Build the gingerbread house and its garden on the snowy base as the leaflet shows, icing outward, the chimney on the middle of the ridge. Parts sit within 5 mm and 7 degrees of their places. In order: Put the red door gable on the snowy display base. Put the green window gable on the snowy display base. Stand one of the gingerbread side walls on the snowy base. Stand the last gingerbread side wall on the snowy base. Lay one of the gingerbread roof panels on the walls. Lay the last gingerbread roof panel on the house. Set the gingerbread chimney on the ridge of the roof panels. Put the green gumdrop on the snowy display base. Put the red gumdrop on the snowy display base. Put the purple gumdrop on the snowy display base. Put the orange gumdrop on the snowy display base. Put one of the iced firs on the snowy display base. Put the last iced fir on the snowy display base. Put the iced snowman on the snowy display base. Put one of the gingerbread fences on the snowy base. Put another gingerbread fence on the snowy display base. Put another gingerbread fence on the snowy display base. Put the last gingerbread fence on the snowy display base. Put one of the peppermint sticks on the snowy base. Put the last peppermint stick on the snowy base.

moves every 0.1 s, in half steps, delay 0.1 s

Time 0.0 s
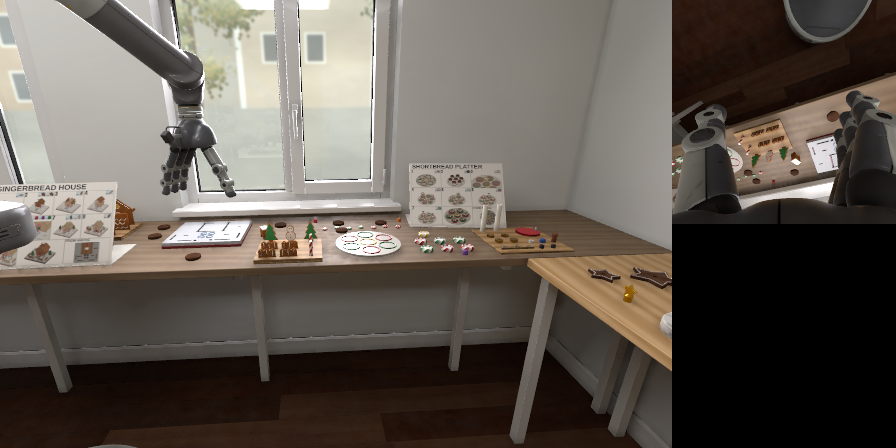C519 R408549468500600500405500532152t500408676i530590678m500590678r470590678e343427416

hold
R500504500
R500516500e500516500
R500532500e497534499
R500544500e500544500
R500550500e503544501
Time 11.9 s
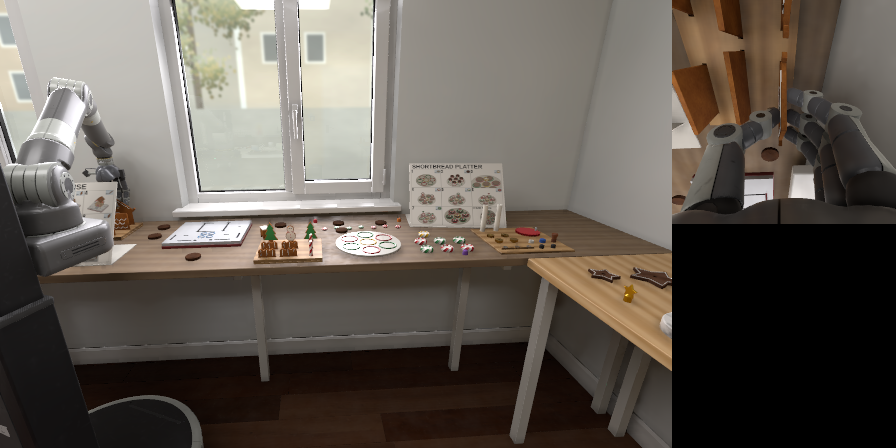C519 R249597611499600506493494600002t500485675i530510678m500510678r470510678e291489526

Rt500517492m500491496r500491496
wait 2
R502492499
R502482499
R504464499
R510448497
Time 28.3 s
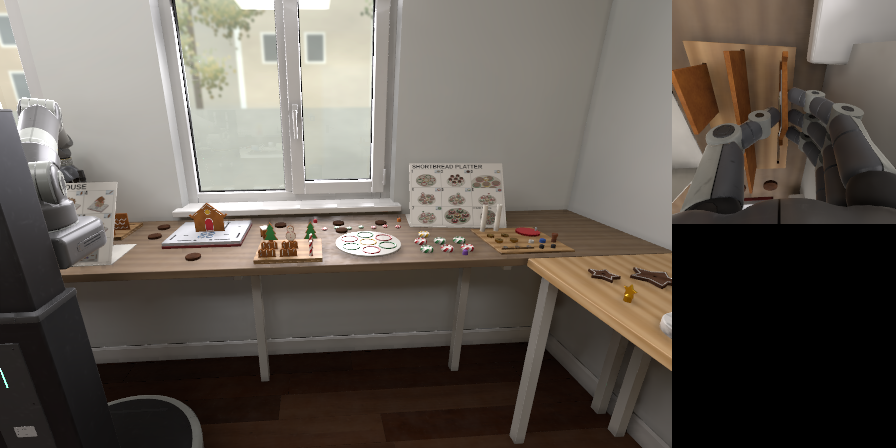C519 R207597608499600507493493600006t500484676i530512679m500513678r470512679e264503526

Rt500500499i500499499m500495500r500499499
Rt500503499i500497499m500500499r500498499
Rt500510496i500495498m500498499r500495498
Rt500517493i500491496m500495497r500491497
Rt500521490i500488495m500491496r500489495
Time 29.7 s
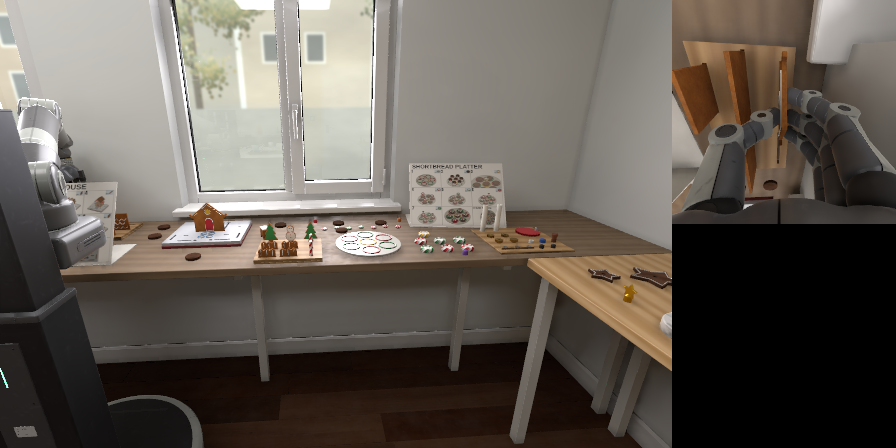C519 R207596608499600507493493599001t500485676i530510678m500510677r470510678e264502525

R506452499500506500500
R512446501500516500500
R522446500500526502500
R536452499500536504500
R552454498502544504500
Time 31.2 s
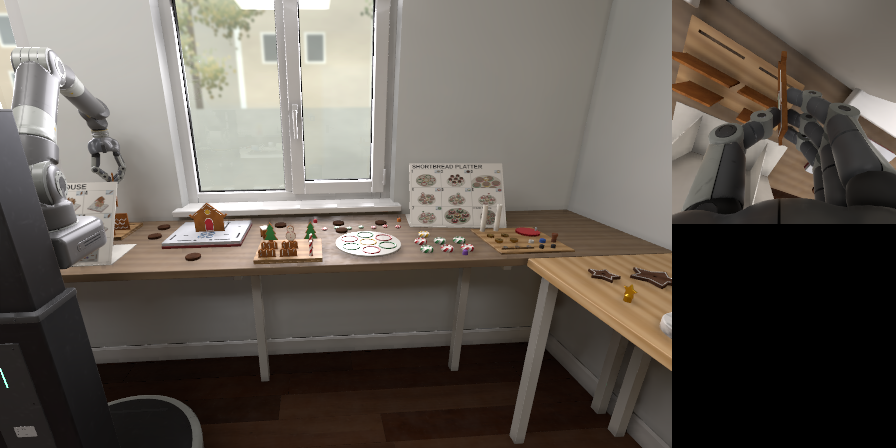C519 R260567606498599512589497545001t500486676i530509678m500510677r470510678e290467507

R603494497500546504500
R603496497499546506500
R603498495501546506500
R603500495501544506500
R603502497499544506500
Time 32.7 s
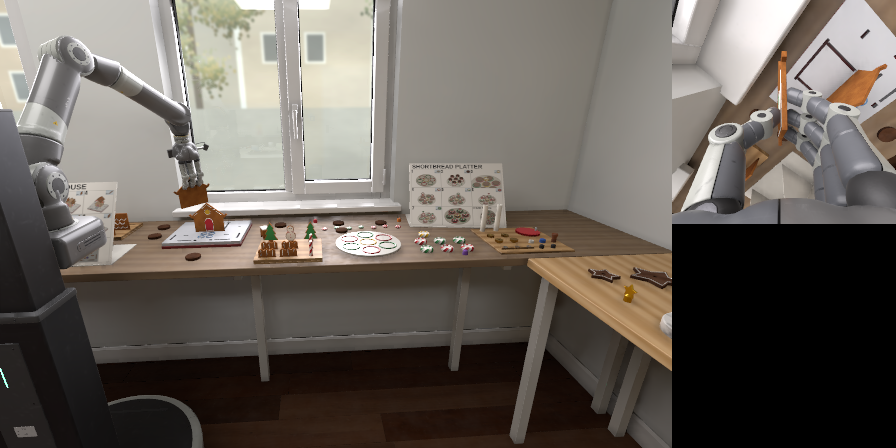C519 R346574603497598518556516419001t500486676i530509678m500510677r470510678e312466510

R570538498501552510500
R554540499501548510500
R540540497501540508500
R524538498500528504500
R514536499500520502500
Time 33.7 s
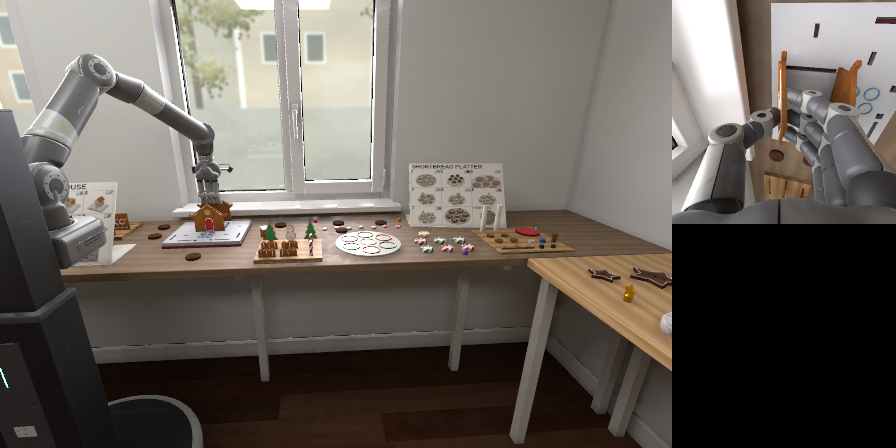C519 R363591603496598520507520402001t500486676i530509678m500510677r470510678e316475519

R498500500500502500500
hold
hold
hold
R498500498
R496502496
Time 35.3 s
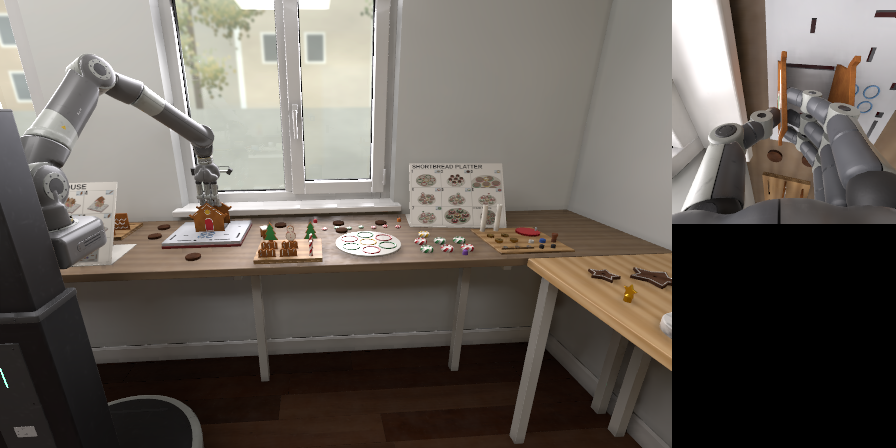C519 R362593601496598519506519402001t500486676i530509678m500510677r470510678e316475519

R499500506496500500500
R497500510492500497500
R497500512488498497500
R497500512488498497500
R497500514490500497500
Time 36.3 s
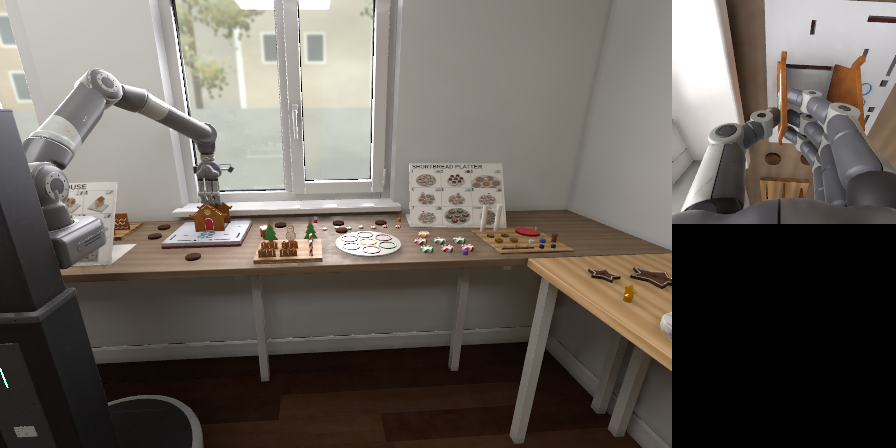C519 R361594606499600502507502400001t500486676i530509678m500510677r470510678e314485528

R499504512490500499500t500518492r500488495
R499506510490500499500
R499506508494500497500
R500506504
R500502500498500500500
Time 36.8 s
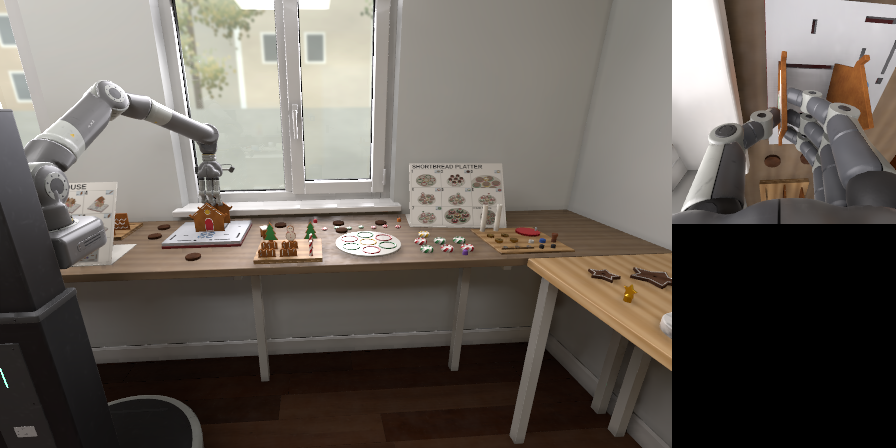C519 R361595609500600493507493400001t500485676i530509678m500510677r470510678e314492533

hold
hold
R500500500
Rt500511495i500493497m500495498r500493497
Rt500502500i500499500m500499500r500499500
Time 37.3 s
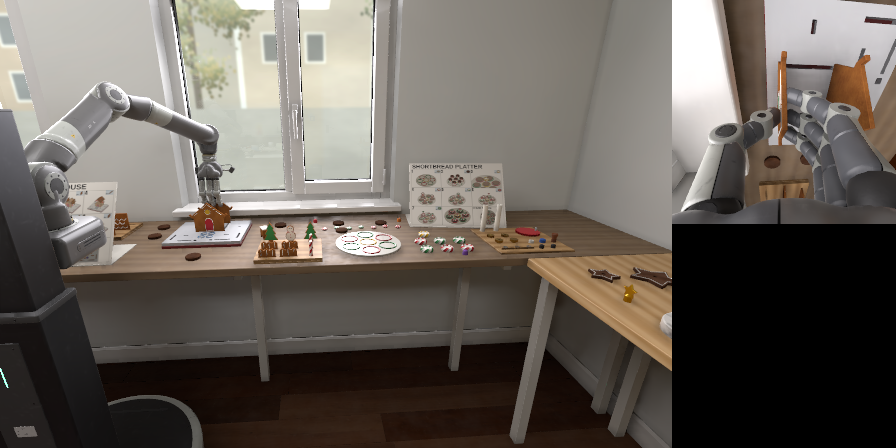C519 R361595609501600492507492401002t500485676i530510678m500510677r470510678e314493534

Rt500499500i500501500m500501500r500501500
Rt500498500i500502500m500503500r500502500
Rt500497499i500503499m500504499r500503499
Rt500494500i500509500m500506500r500508500
Rt500491500i500510500m500508501r500510500
Rt500495500
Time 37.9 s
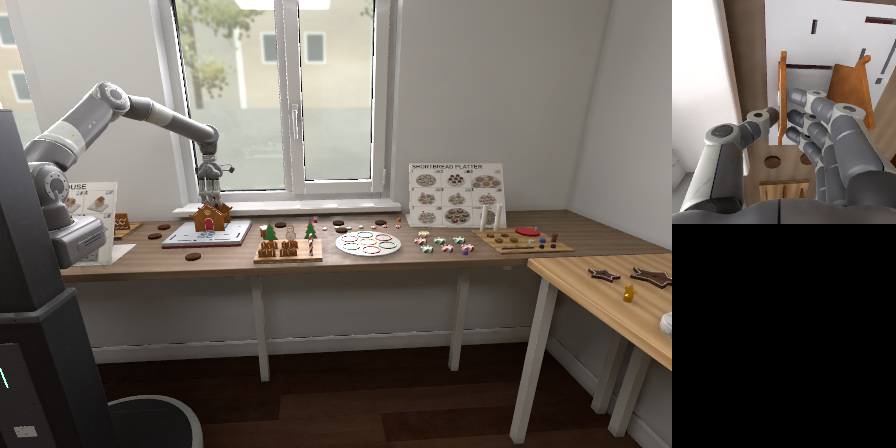C519 R361595609500600492507492401013t500480676i530516678m500516677r470516678e314493534

Rr500504500
Rm500502500
hold
hold
R500490500
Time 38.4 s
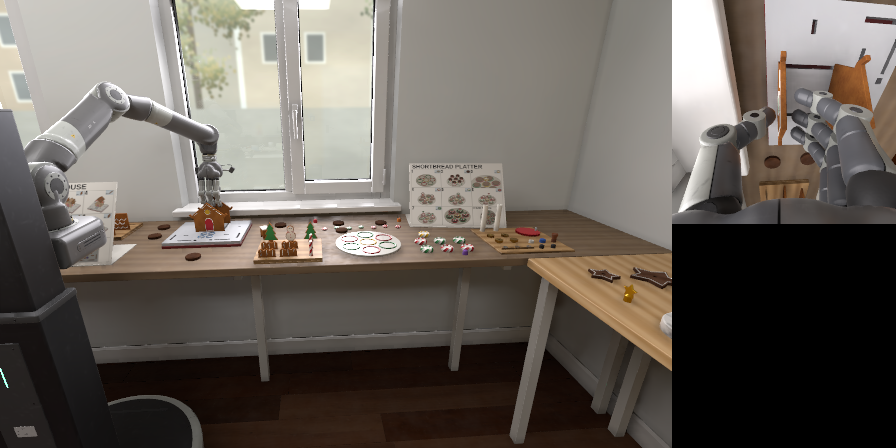C519 R361595609501600492507492401022t500476676i530522679m500521678r470522678e314493534

R500478500
R498462500
R494450497500498500500
R483444492500496500500
R465444485500494500500t500499500m500501500r500501500e486460471
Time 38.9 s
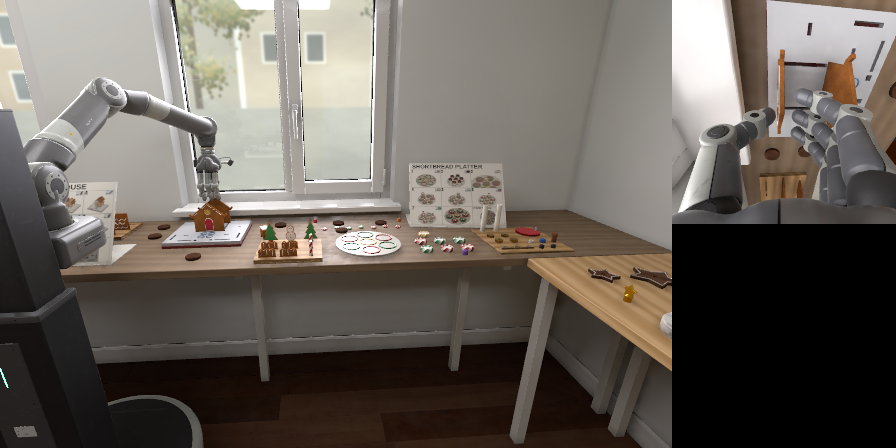C519 R359584608501600493508493401022t500476676i530522679m500521678r470522678e313488530

R442452477500488500500
R422460471500484500500m500501500
R411470466498484500500
R405476464498484500500
R407478464498484500500
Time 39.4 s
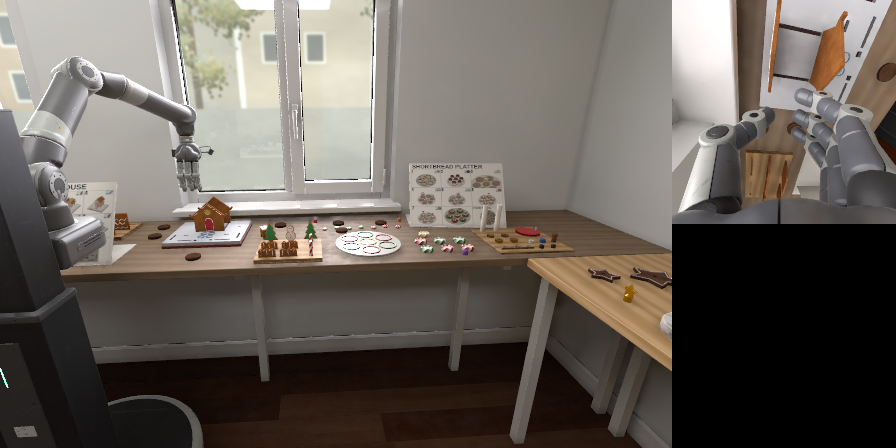C519 R340575601502600493521493402024t500475676i530522679m500522678r470523679e304476520

R407476464498484502500
R405478464498484502500
R407478464498484500500
R411478466498484500500
R418480469498484500500
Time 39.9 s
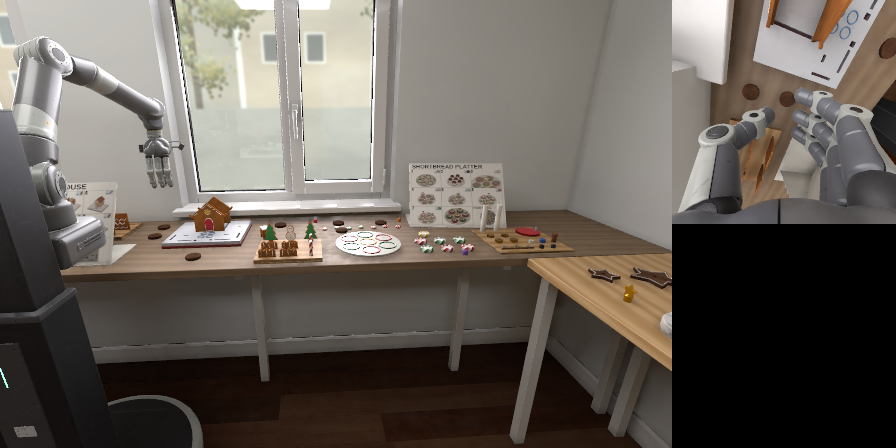C519 R312568590503600493537493407024t500475676i530522679m500522678r470523679e293464503

R442488477498488500500
R463492485500494502500
R482496494
hold
R500502500498500500500
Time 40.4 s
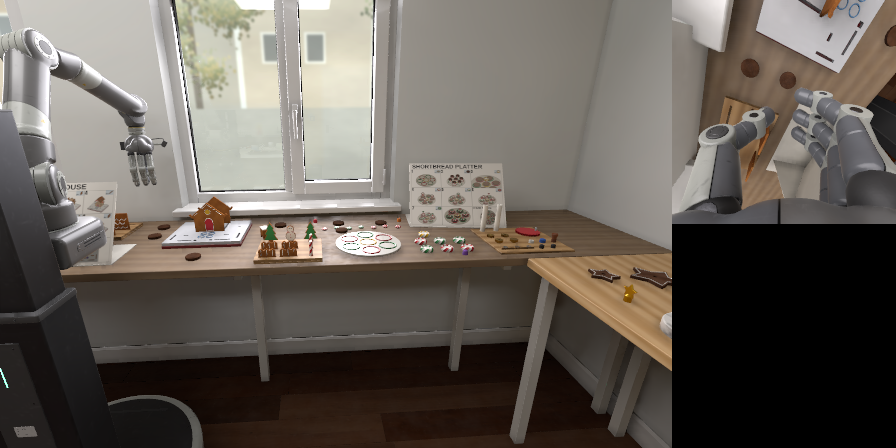C519 R302566586503600494543493410024t500475676i530522679m500522678r470523679e291462498

hold
hold
B500500492
B500500476
R504500500 B500500460
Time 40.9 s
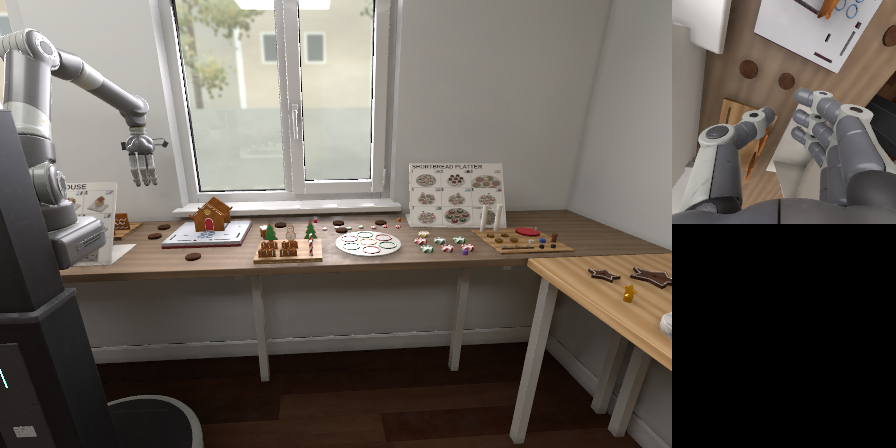C519 R305566586503600493541492409024t500475676i530522679m500522678r470523679e291462499

B500500447
R504498500 B500500439
B499500435
B499500435
B500500439
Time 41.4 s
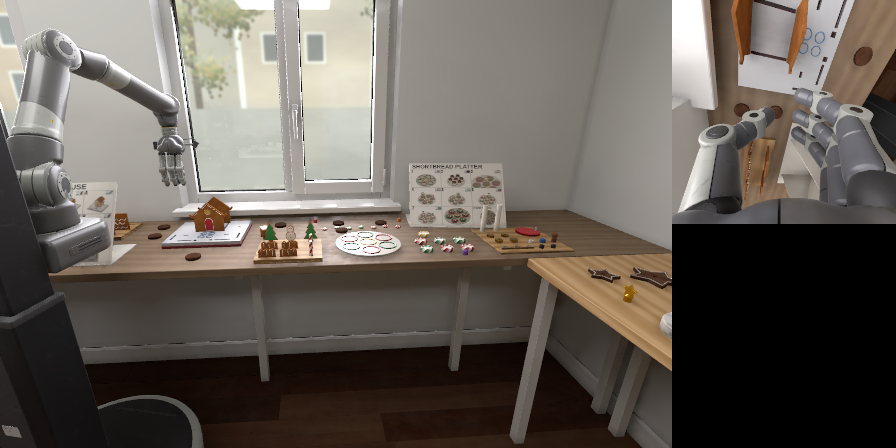C519 R339566584501600492520492402024t500475676i530522679m500522678r470523679e305462502

B500500449
B500500462
R498500499 B500500478
R496500501
hold
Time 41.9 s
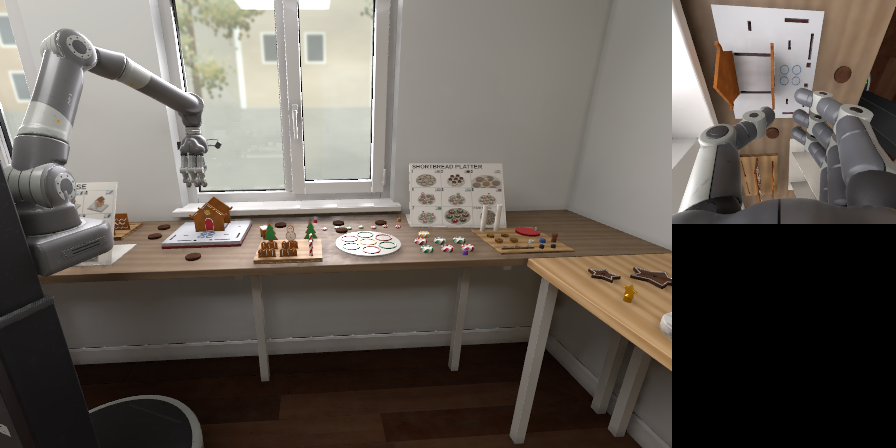C519 R360566578500600492505492400024t500475676i530522679m500522678r470523679e316462502

hold
R500500500
hold
hold
R494500500500494500500
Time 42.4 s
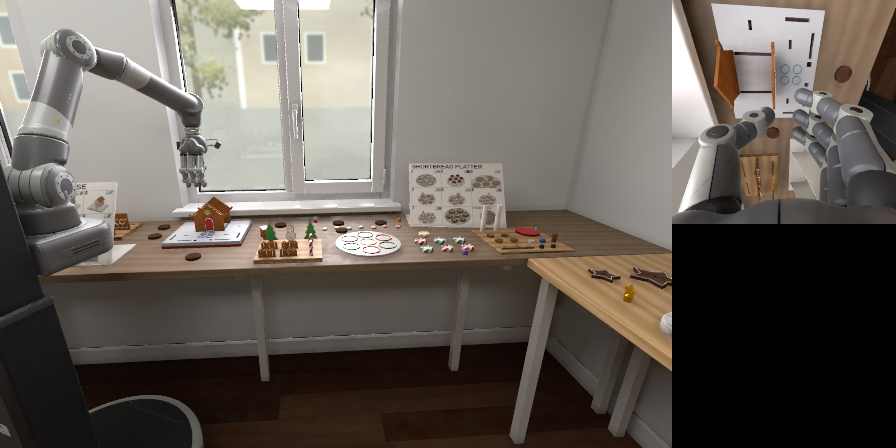C519 R359566578500600492506492400024t500475676i530522679m500522678r470523679e316462502

R487500500501488502500
R477502499501478502500
R464504499501468502500
R451506498503456503500
R443506499503448503500
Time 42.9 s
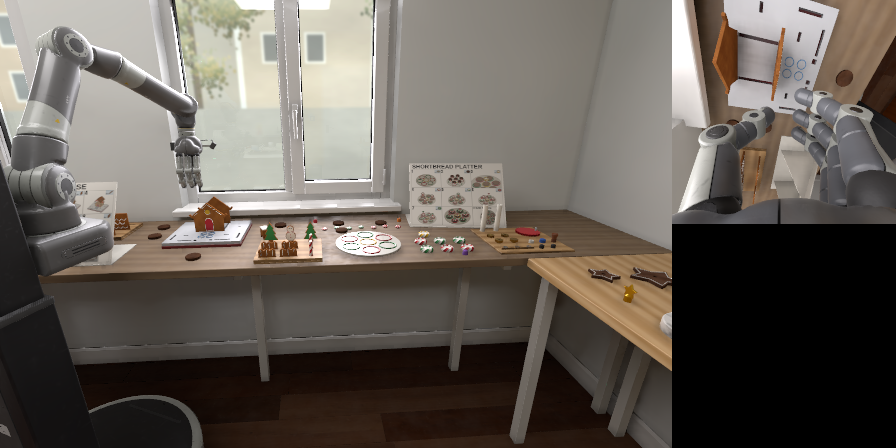C519 R353567578500600493527493404024t500475676i530522679m500522678r470523679e315461500

R434508497501444504500
R428510497501440504500
R424512498503436503500
R422514497503436503500
R418514498503436503500
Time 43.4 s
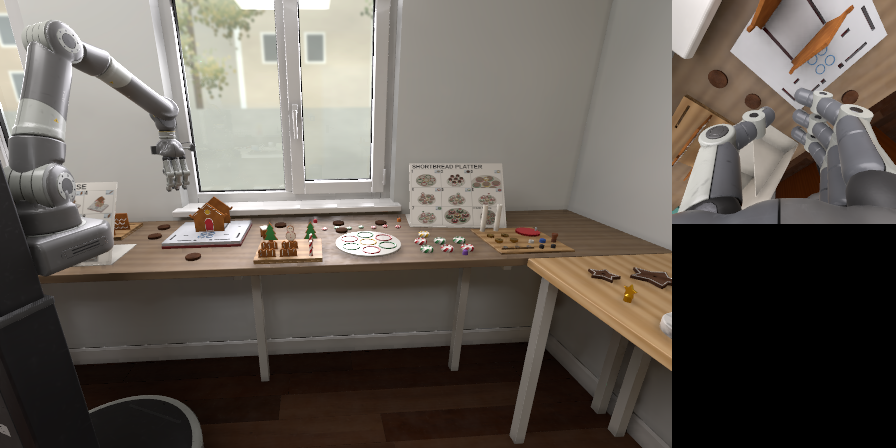C519 R331570577501600496579497439024t500475676i530522679m500522678r470523679e312457493

R416514499503436503500
R415514497503436503500
R413514498503436503500
R411514498503436501500
R411514498503434501500
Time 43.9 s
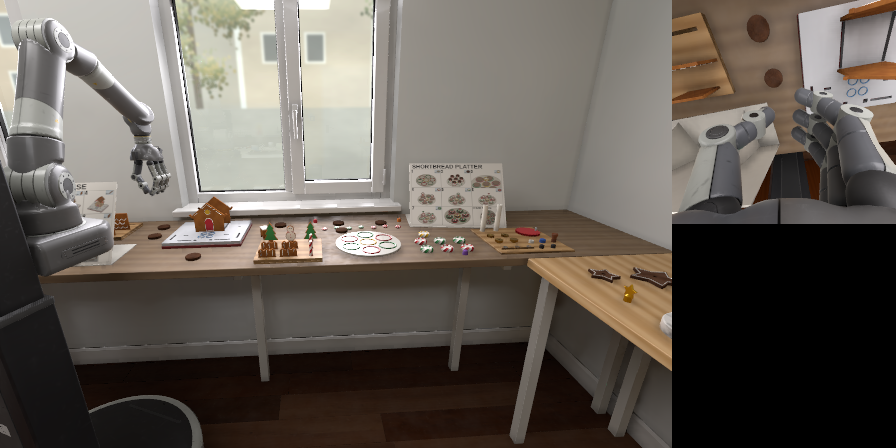C519 R309574577500600499600500492024t500475676i530522679m500522678r470523679e309457491

R411514498503434501500
R411516498503436501500
R411516498504436501500
R411516498504436501500
R415516497504436499500
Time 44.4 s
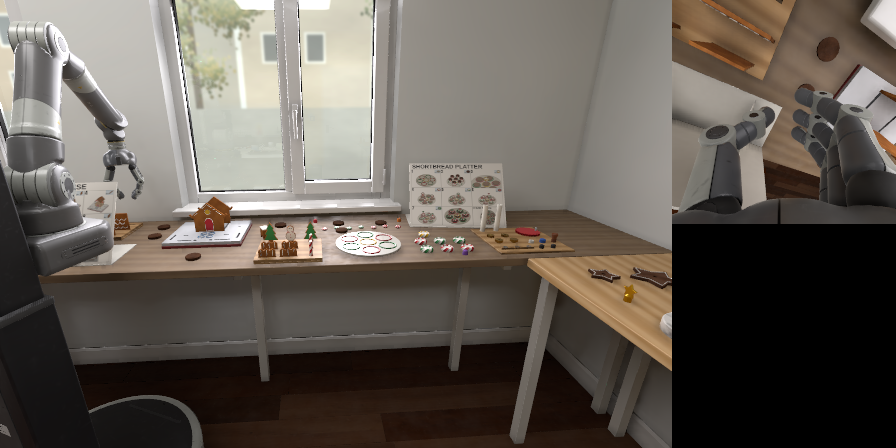C519 R284578576500600502585499553024t500475676i530522679m500522678r470523679e305458493

R420518498502436499500
R422522499502436499500
R429524499504436499500
R437524499504440499500
R445526498504444499500
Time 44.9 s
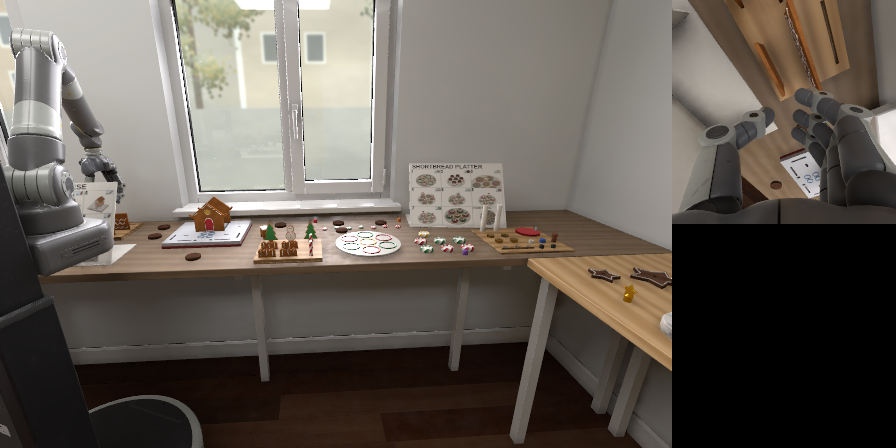C519 R263584576500600504537496593024t500475676i530522679m500522678r470523679e299461498

R456528499502450499500
R464528499502456499500
R477530499502466499500
R487534498502478499500
R494532500502488499500
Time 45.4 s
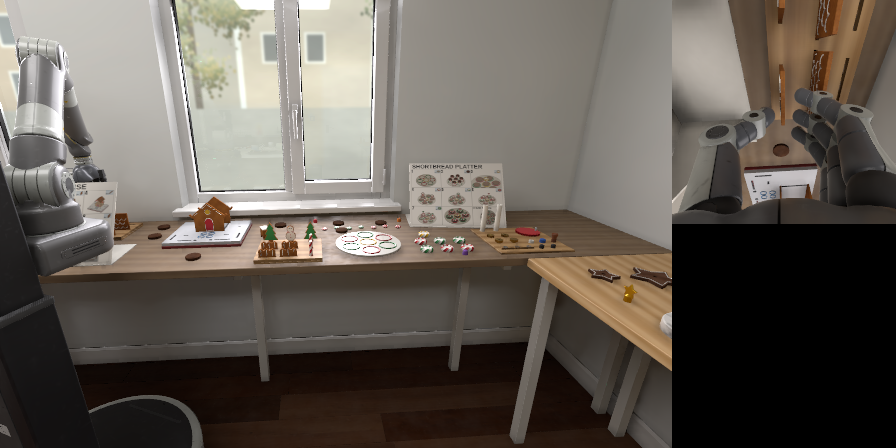C519 R252593576500600506494494600024t500475676i530522679m500522678r470523679e296466504

R498522501
R500510500
hold
R500500500
hold
Rt500501500i500499500m500499500r500499500
R500508500r500498500
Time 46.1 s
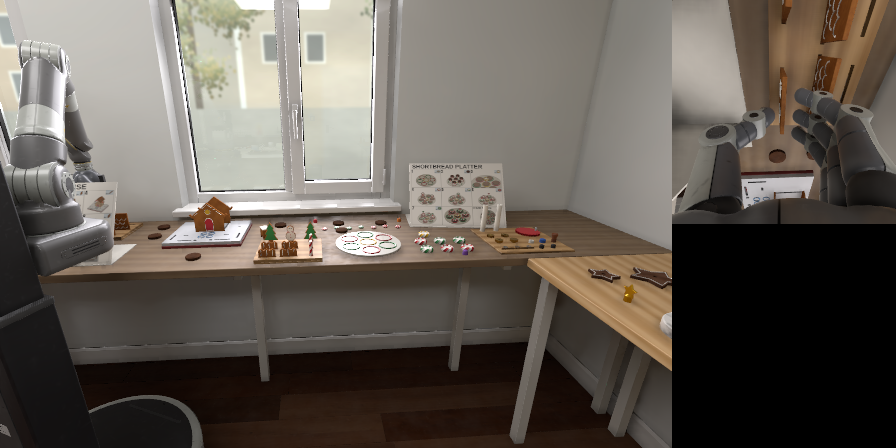C519 R252597576500600507493493600024t500475676i530522679m500522678r470523679e295467506

R500518500
R503530501t500501500
R503536501500498500500
R502532499
R500522500
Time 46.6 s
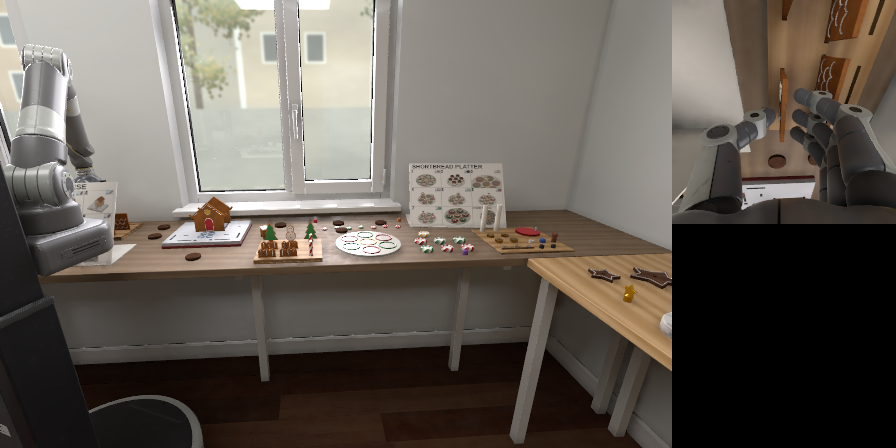C519 R252604576500600506492494599022t500477676i530521678m500521678r470521678e293470509

R500510500
hold
hold
Rt500505500i500494500m500495500r500494500
hold
Rt500505500i500494500m500495500r500494500
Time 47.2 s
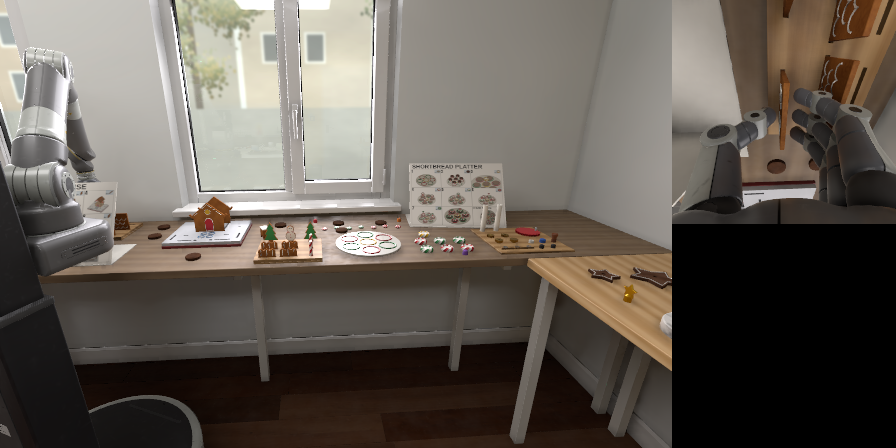C519 R252606576500600507492493599020t500478676i530520679m500520678r470520679e293471510

Rt500505500i500494499m500495500r500494499
Rt500505500i500494500m500495500r500494500
Rt500505500i500494500m500495500r500494500
Rt500499500i500499500m500495500r500498500
Rt500499500m500495500r500500499
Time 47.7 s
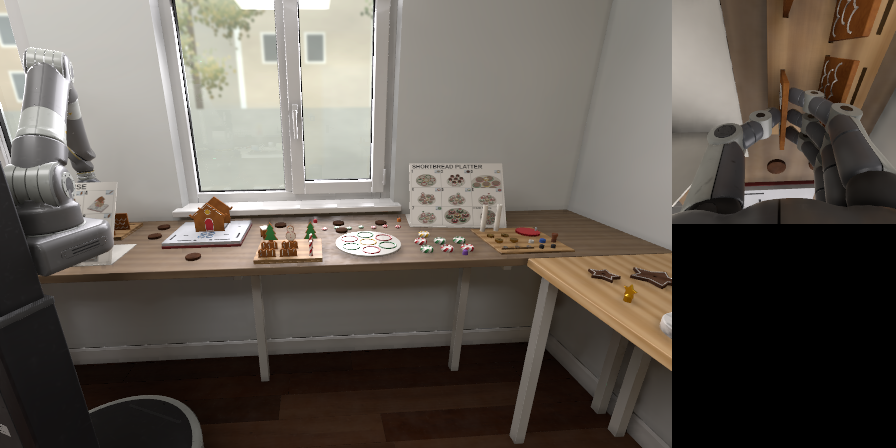C519 R252605576500600507492493599005t500484676i530511679m500512678r470511679e293471510

Rt500505498i500496498m500498499r500496498
Rt500514494i500492497m500496497r500493497
Rt500520491i500489496m500493496r500490496
Rt500520491i500489496m500492496r500489496
hold
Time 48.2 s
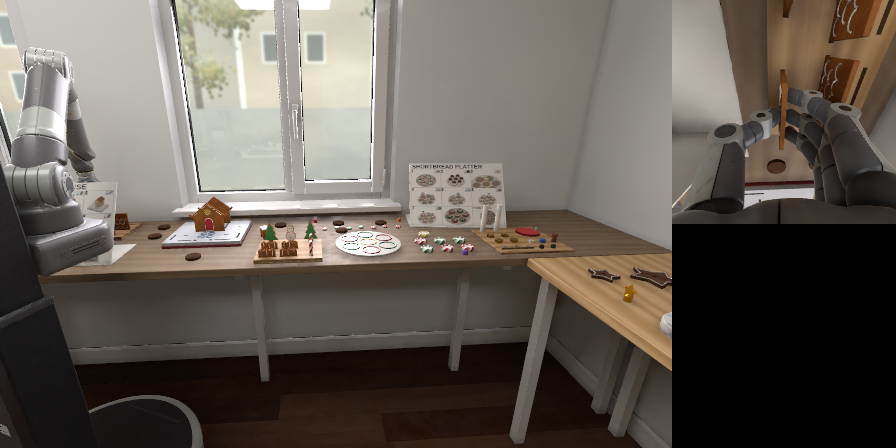C519 R252606576500600507492493599002t500485675i530510678m500510678r470510678e293471510

hold
R500492500
R502482499
R504466499500502500500
R509450501500506500500
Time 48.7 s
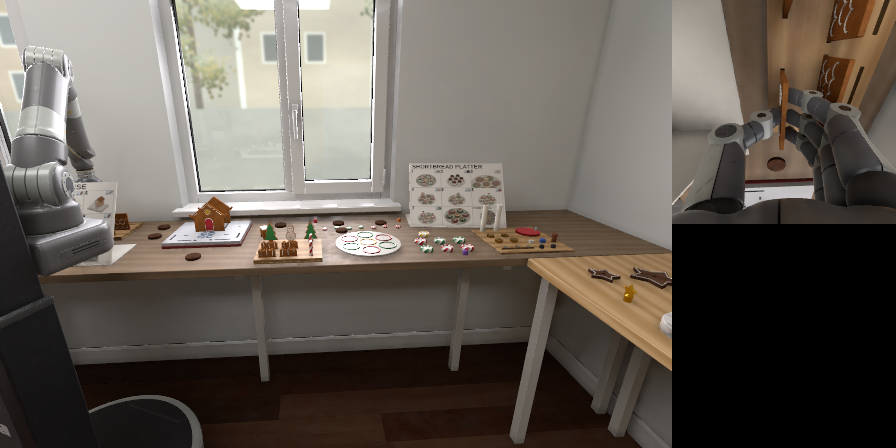C519 R252603576500600507492493599001t500485675i530510678m500510677r470509678e294470509

R523442506499516498500
R538444507499526496500
R556450512500534494500
R572454515501540491500
R583460516501544491500
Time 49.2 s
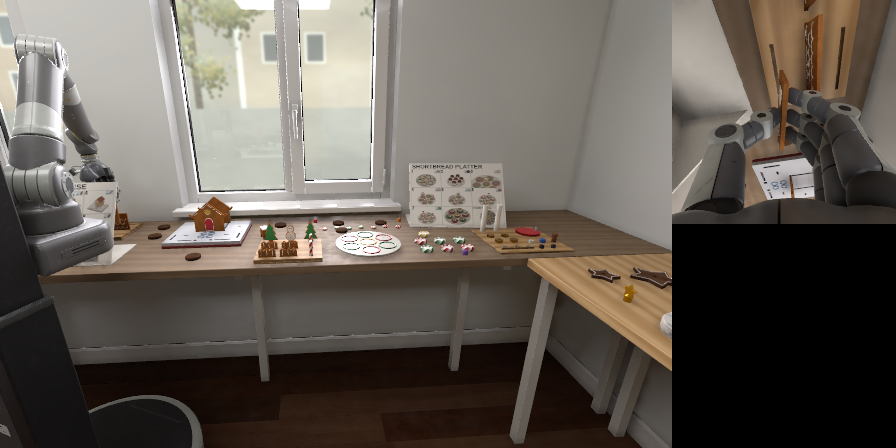C519 R265587579506600507519492598001t500485675i530510678m500510677r470509678e298463500

R589464518501546491500
R592468520503546491500
R594470519503546491500
R596472518505544490500
R598474520505542490500
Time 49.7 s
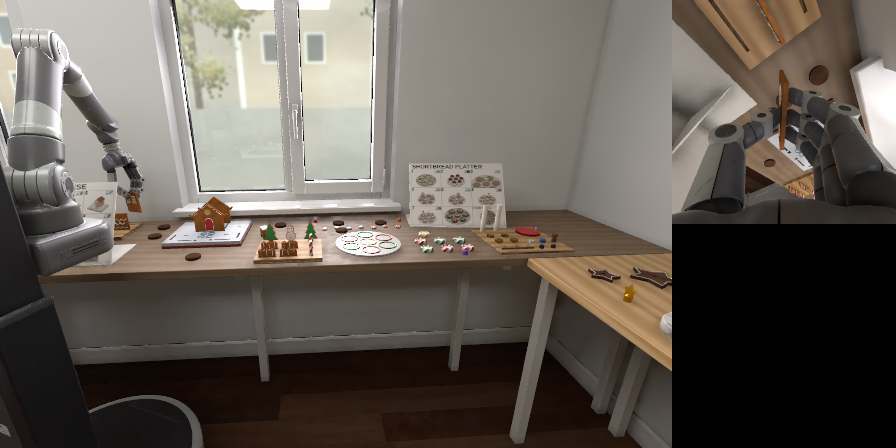C519 R288579583515599505555487583001t500486675i530510678m500510677r470509678e301461498

R596478520507542489500
R596480520507544489500
R596480518510544491500
R598484518512544490500
R596490518511544488500
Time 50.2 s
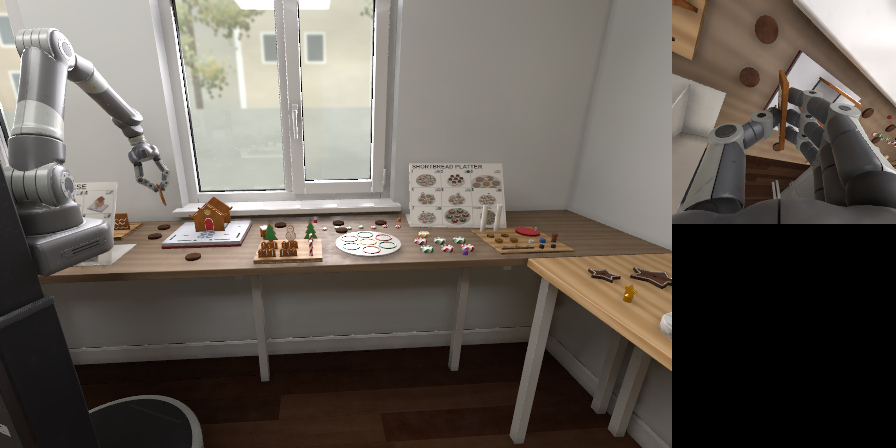C519 R319572589526596504584475547001t500486675i530510678m500510677r470509678e304461499

R590496520511544488500
R581506519514540490500
R569514514512536492500
R549522508508526493500
R529528506506516494500
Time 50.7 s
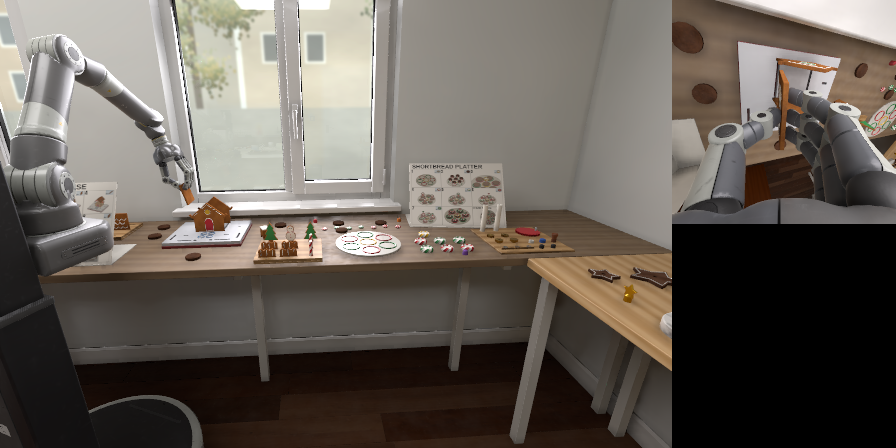C519 R340575594535594502593465512001t500486675i530510678m500510677r470509678e305465505

R513526502505508496500
R504518501t500518492i500488495m500493497r500488495
R500508500
R500504500500500500500
hold
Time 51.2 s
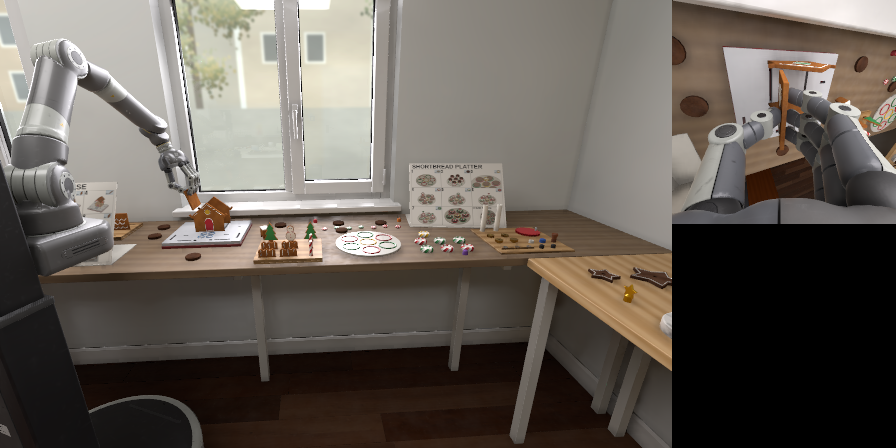C519 R341579594537593503593463507001t500485675i530510678m500510677r470509678e305466507

hold
R502500499
R504502499499500498500
R506506500501500496500
R506510500
R506514498499498498500
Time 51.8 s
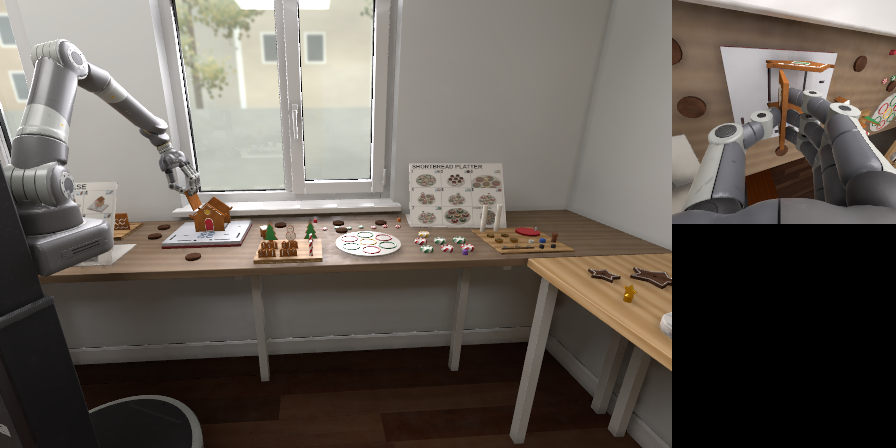C519 R343580594538592503592461507001t500485675i530510678m500510677r470509678e304467508

R504518499
R500526500
R500532500
R500538500
R500544500
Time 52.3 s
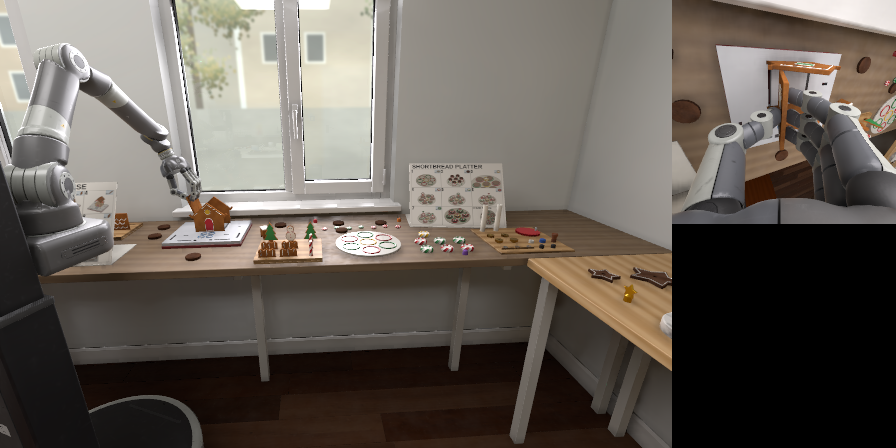C519 R343587594539592503592461508001t500485675i530510678m500510677r470509678e303470511

R500548500
R499546498
R500536500
R500526500
R500512500
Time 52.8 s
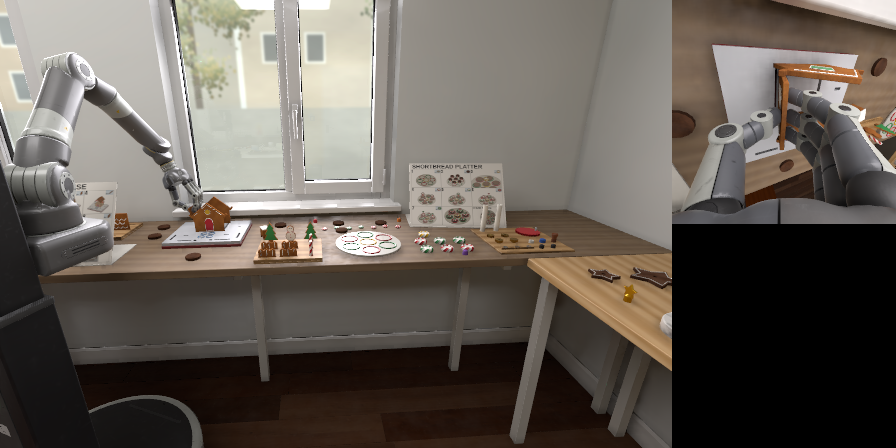C519 R343599594539592503592461508001t500485675i530510678m500510677r470509678e302474516

hold
hold
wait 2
R500502500
R500506500500502500500
R500510500
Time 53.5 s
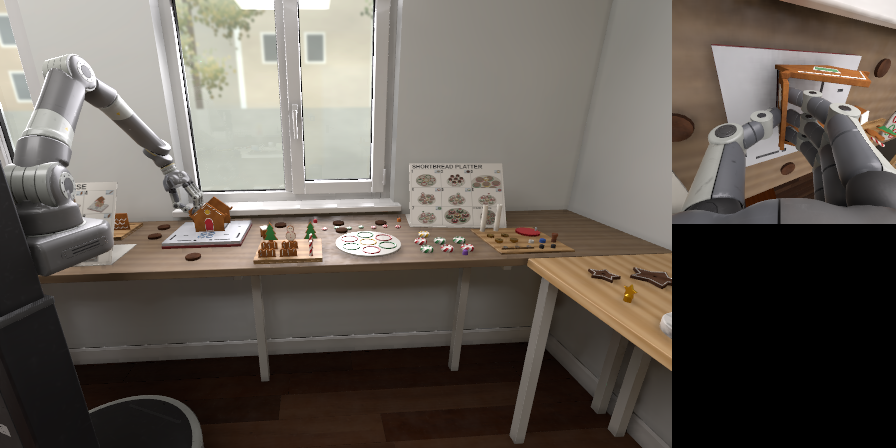C519 R343601594539592503592461508001t500485675i530510678m500510677r470509678e302475517

R500510500
hold
R499502498
hold
R498502501
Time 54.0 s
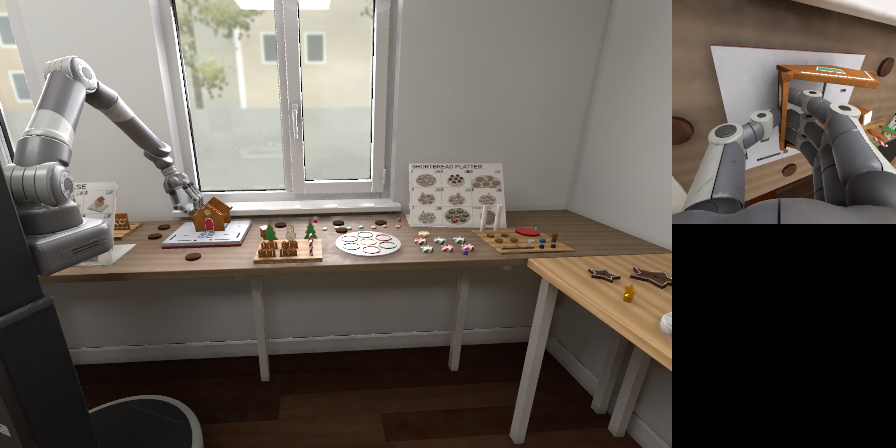C519 R343602594539592503592461507001t500485675i530509678m500510677r470509678e302476517

R498502501
R498502501
R502502499499500503500m500494498
R506502500499500509500
R511500501500500513500
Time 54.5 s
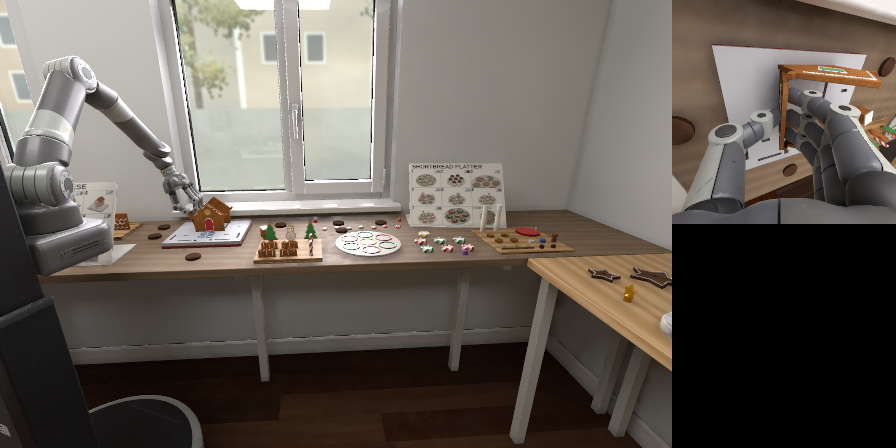C519 R343603594538593502592462508001t500485675i530509678m500510678r470509678e304475518

R515498502498500515500
R513498500499500517500
R515500500500500519500
R515500500500500519500
R513500502499500517500
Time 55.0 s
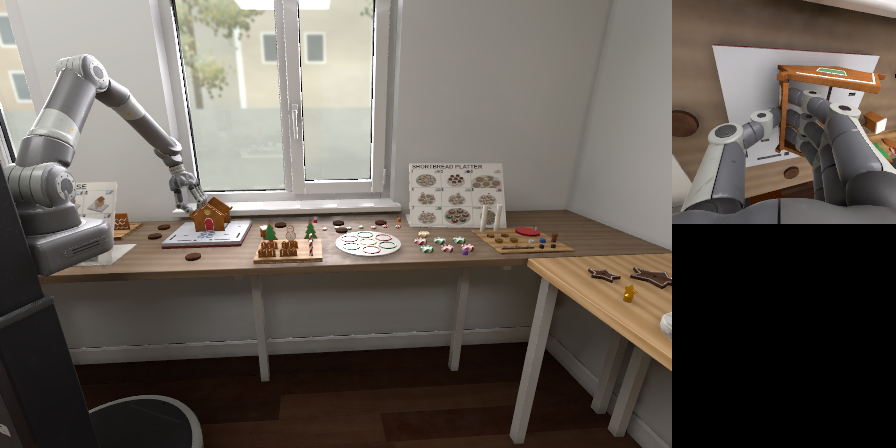C519 R346603594523597501597477508001t500485675i530509678m500510678r470509678e315474517

R513502502499500517500
R513504500499500517500
R511506501500500513500
R506508500500500508500
R502506499
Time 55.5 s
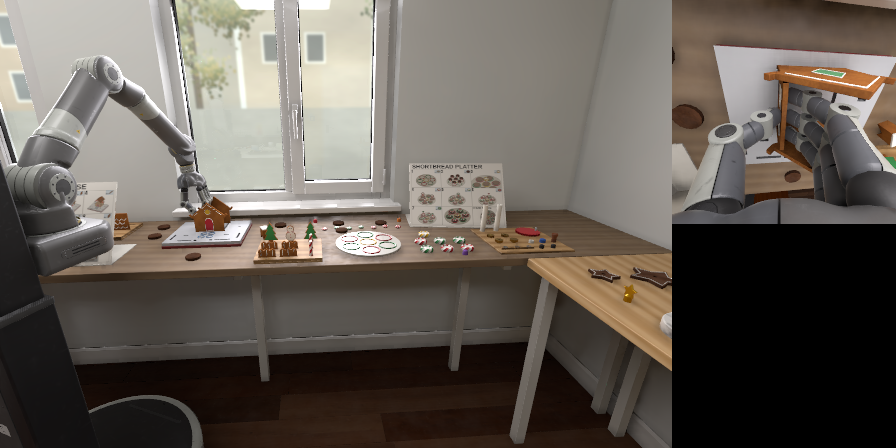C519 R349604595510599500599490508001t500485675i530509678m500510678r470509678e323475518

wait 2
Rt500512495i500491496m500496498r500491496
R500502500t500504499i500497499m500499500r500497499
Rt500499500i500501500m500501500r500501500
Rt500498500i500502500m500502500r500502500
Rt500497500i500503500m500503500r500503500
Rt500496500i500505500m500506500r500505500
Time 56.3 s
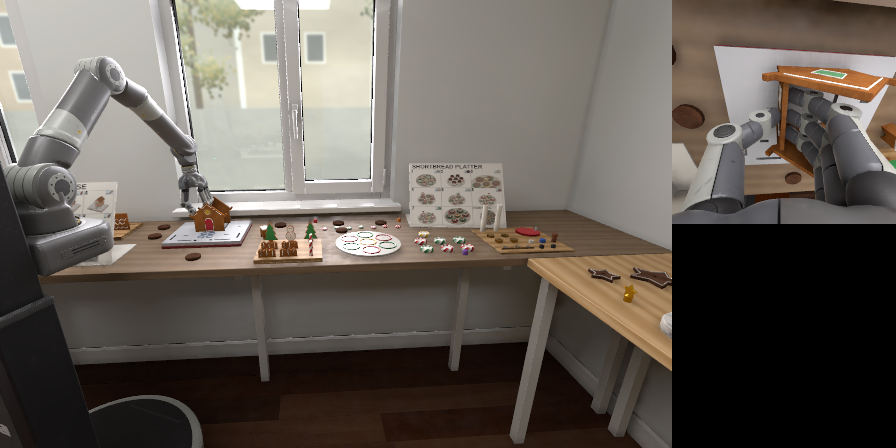C519 R349604595509600501599491508006t500483676i530512678m500512678r470512678e324475518

Rt500491500i500510500m500509500r500510500
Rt500494500
Rt500497500m500505500
Ri500502500
hold
